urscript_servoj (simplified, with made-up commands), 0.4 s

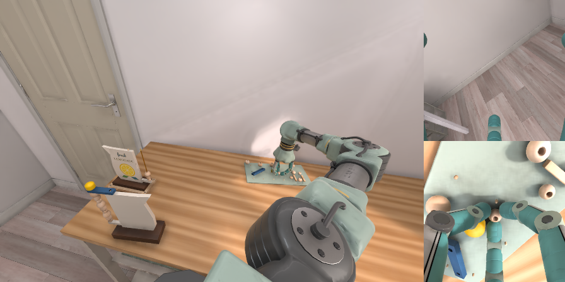R joints 105 113 -115 73 115 -93 -134, 124 -756 803, 0 -1 -100, -56 83 0, 13, tips 0 -13 147, 13 8 147, -13 8 147. L joints 4 70 62 133 -138 106 -95, 379 487 1233, 97 4 -25, 6 -100 4, 142, tips 0 82 147, 71 -41 147, -71 -41 147. Torso joints 317. Base. Head -56 33. Camera 71 -74 1373, 47 -70 -54, -83 -56 0
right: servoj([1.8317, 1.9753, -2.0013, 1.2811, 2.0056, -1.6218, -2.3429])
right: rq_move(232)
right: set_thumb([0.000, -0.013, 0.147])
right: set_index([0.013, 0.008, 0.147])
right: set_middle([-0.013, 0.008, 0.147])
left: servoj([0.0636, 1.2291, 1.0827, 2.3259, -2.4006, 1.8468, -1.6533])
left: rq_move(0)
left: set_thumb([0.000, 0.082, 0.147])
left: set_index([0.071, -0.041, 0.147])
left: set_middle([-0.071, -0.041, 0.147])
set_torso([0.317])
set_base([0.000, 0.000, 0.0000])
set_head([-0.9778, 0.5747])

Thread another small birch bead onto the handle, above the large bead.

right: servoj([1.8123, 1.9773, -1.9654, 1.2884, 2.0199, -1.6519, -2.3290])
right: rq_move(255)
right: set_thumb([0.000, -0.009, 0.146])
right: set_index([0.009, 0.006, 0.145])
right: set_middle([-0.010, 0.005, 0.145])
set_base([0.000, 0.000, -0.0001])
